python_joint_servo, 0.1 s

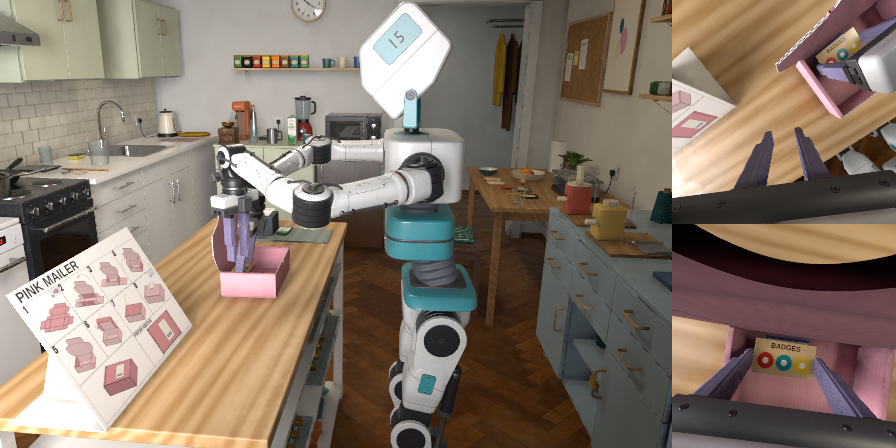R joints 92 -2 -106 62 89 -72 66, 562 36 65, 19 0 -98, -1 -100 0, 98. L joints 83 39 -70 85 83 -105 15, 524 231 172, 0 0 -100, -50 -87 0, 36. Torso joints 405. Base. Camera 163 1542 640, 8 -96 -28, -100 -8 0
right.servo_j([1.605, -0.027, -1.851, 1.089, 1.551, -1.257, 1.151])
right.gripper.move(0.098)
left.servo_j([1.452, 0.676, -1.226, 1.486, 1.451, -1.832, 0.254])
left.gripper.move(0.036)
torso.move(0.405)
base.move(0.000, 0.000, 0.000)

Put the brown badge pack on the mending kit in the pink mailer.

right.servo_j([1.562, -0.030, -1.867, 1.068, 1.513, -1.216, 1.148])
right.gripper.move(0.094)
